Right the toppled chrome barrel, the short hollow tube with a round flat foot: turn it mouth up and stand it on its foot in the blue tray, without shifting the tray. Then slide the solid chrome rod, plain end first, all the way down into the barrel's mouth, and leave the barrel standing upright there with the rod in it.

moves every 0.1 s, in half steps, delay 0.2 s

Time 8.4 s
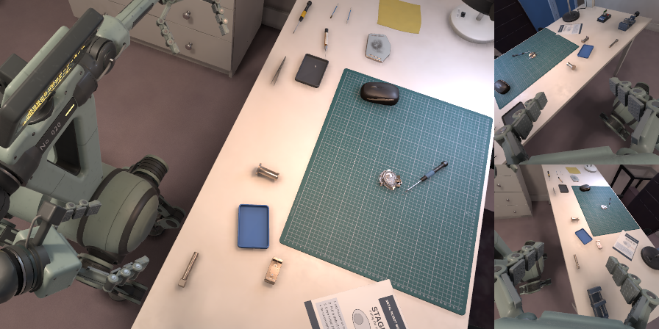C560 R460673316556565552568499427116e380700259 L487691438541562433415499447116e453724525

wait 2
Le510506495
Le521512490
Le522510488
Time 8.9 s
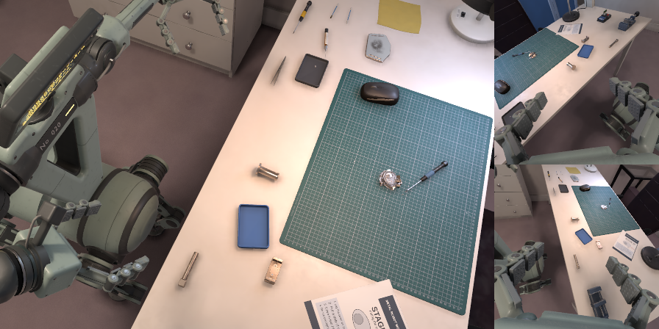C560 R460673316556565552568499427116e380700259 L487691438541562433415499447116e454724525

Le523508486
Le523508486
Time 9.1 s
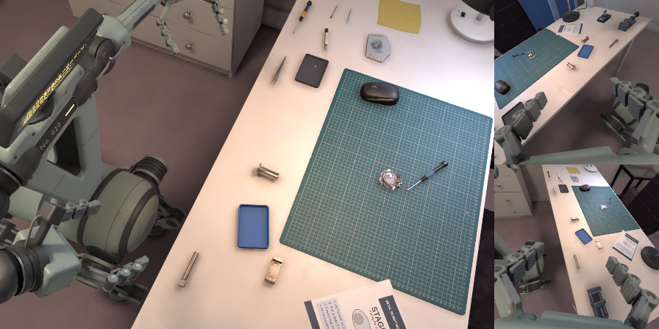C560 R460673316556565552568499427116e380700259 L487691438541562433415499447116e456725524

Le523510486
Le525510483
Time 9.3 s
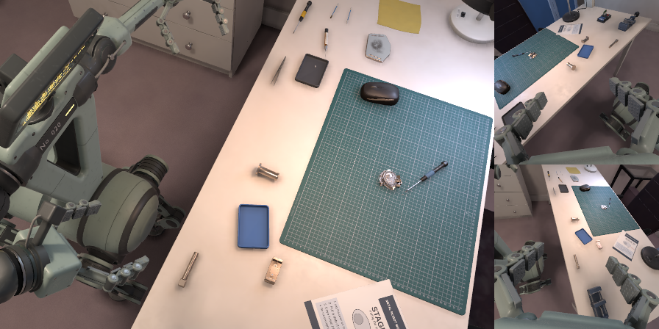C560 R460673316556565552568499427116e380700259 L487691438541562433415499447116e459726522

Le526508481
Le530510479
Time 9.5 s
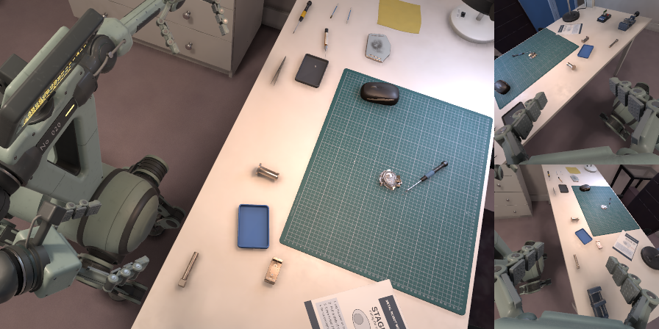C560 R460673316556565552568499427116e380700259 L487691438541562433415499447116e461728520

Le536512473
Le538512470
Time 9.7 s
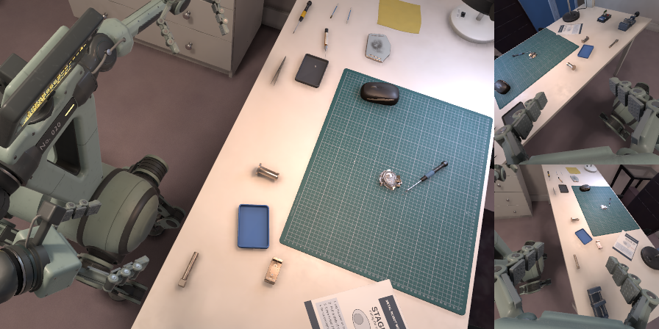C560 R460673316556565552568499427116e380700259 L487691438541562433415499447116e465729518

Le537508469
Le540508464
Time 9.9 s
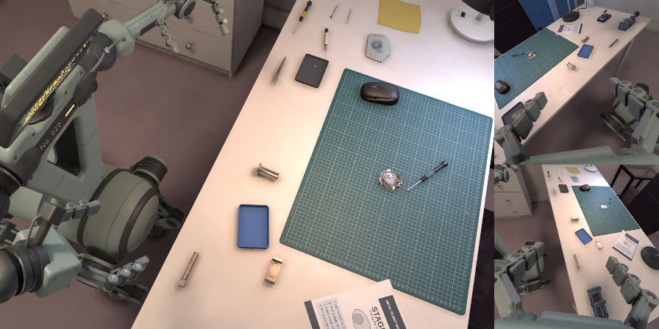C560 R460673316556565552568499427116e380700259 L487691438541562433415499447116e469730515

Le548512455
R503504499500498500460 L503502495502500501460e537504465
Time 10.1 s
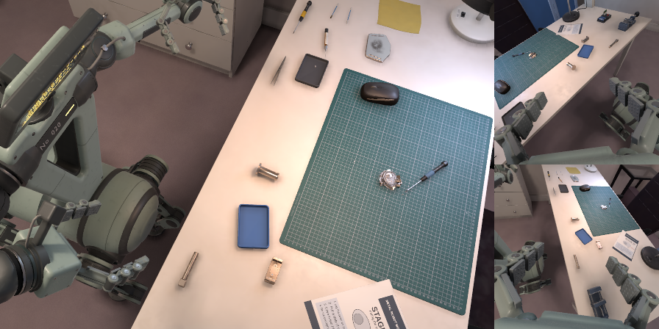C560 R460673316556565552568499427116e380700259 L487691438541562433415499447116e473731511

R506514499499496502460 L510508488506498506460e514490490
R509528497496494502460 L521514478510494511460
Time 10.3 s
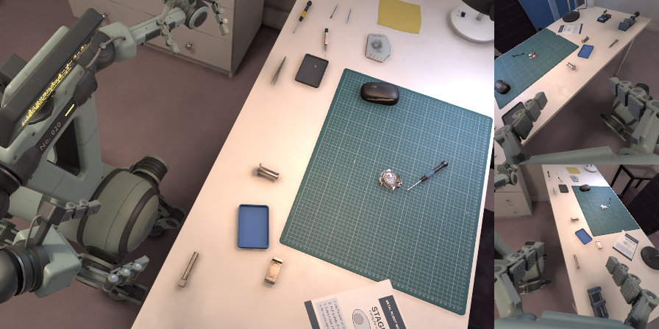C560 R460673316556565552568499427116e380700259 L487691438541562433415499447116e478732507

R516544494495490504500 L533520464515492517500
R523556491494488506460 L542526453517488521460e502444511
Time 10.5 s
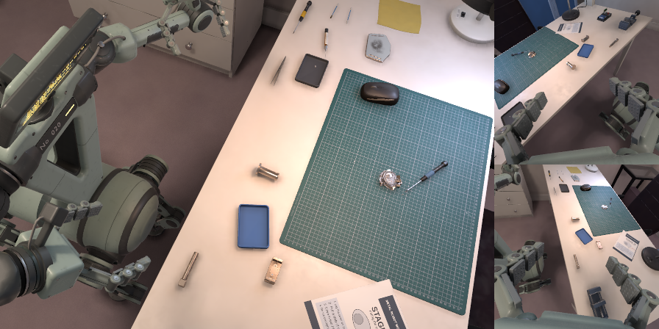C560 R461675316555565552570499428113e380701259 L489692436540565435416498446114e478729508

R525562490492488505460 L551530447518486524460e544460465
R525564490492488505462 L555532441520488525460e570470429
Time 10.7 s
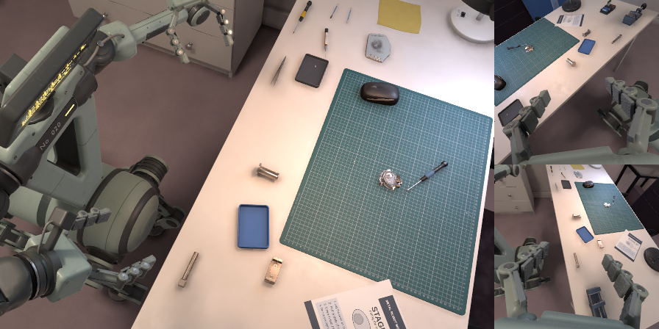C560 R463681315551567553573499431090e380703259 L493695432537572441418495443093e477723510

R523566491494488506500 L556534436521488526474e567470422
R523566491494488506500 L557534434521488526500e552466434
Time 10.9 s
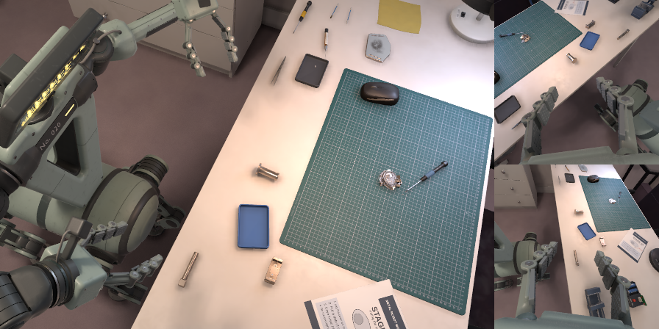C560 R466688314548570553576498435076e381705259 L499698426532580449422492438064e485719502

R523568491492488505500 L560536434522486524500e541460443
R523568491492488505500 L560538434522486524500e538458441
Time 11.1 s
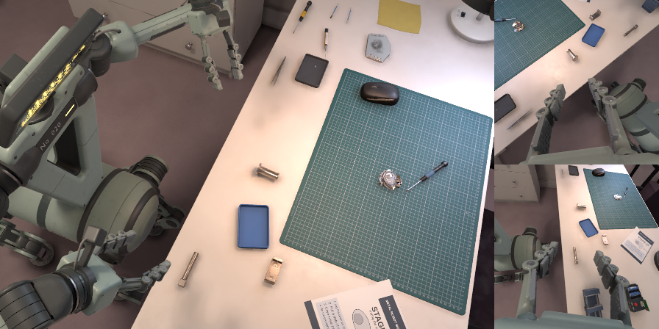C560 R468695313543572554579498439064e382707258 L505702419525587457425489434045e491716495

R520568491492488505500 L557538434521488526500
R520568491492488505500 L555540438521486526500e529460438
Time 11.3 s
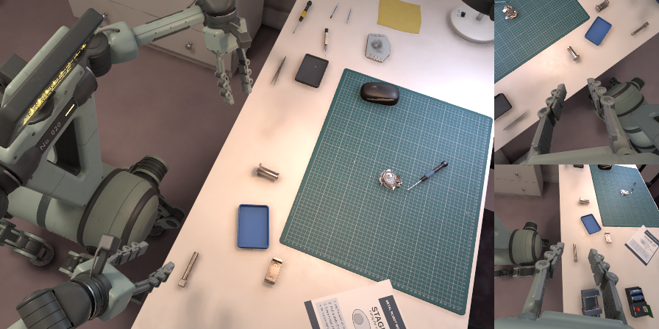C560 R471702312540574554582498443045e382709258 L511706412518593467430489429045e495711488

R519570493494488506500 L554540439522486524500e523454439
R518568495493488507500 L551538443521486523500e521456430
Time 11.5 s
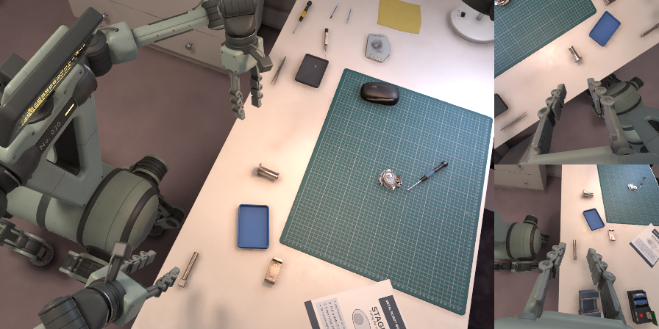C560 R473710311536577553585498447045e384711258 L517710405510596476435488425045e499707480

R517568499491486506500 L548540445520488525500e518462428
R516568501492486505500 L544542447521488526500e514462423
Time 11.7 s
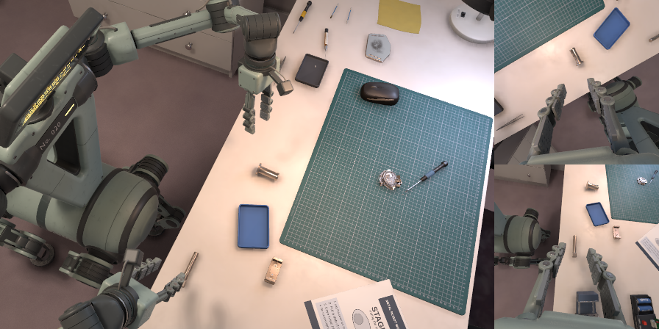C560 R475718310531579553587499451045e386713259 L523714399501599485440489421045e502702473

R511562502492488505500 L538542453521486526500e510460418
R508552503492490505500 L532544459522486524500e504460417
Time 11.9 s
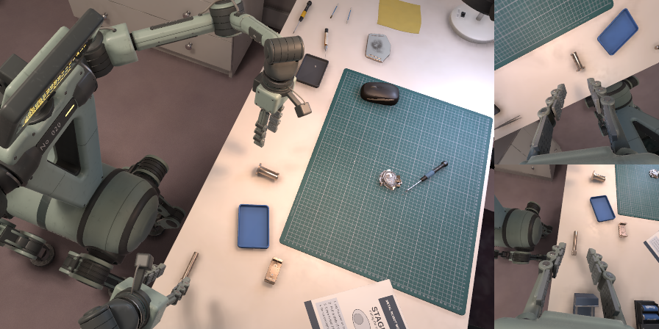C560 R477725310526581552590499456045e388715259 L529719393491599493445489417045e503697464

R505536503495492504500 L526544467522488524500e497460417
R502520501 L517542473520488525500e495462416
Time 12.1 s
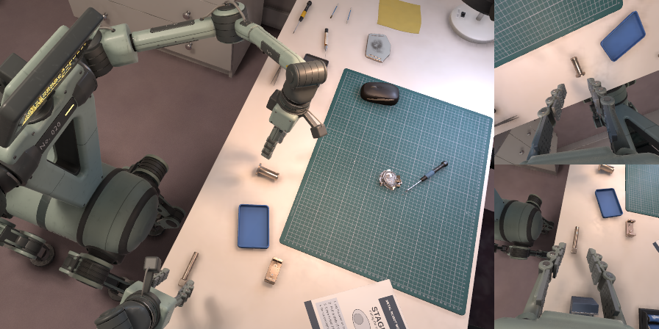C560 R478732311523583551592500460045e390716259 L532724389481598501450491414045e504693454

R501508503 L510540480520488525500e488468419
L506536487519488519500e486470422
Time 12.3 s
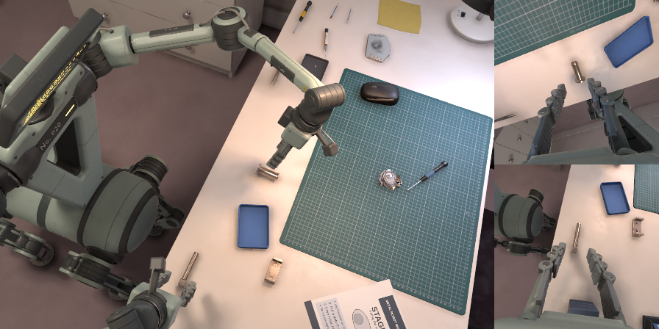C560 R479736311520584551593500462045e391717259 L535729385471595509455495411045e504689445

R500500500 L503526492513492513500e486476441
L501514498507494507500e491484463
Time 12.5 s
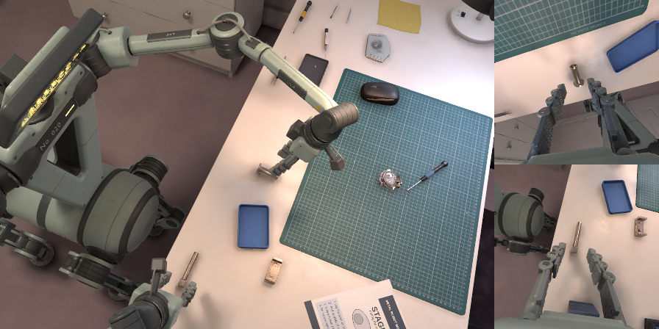C560 R479736311520584551593500462045e391717259 L536733384462591514460497409045e502686436

L502506501e495492485
hold
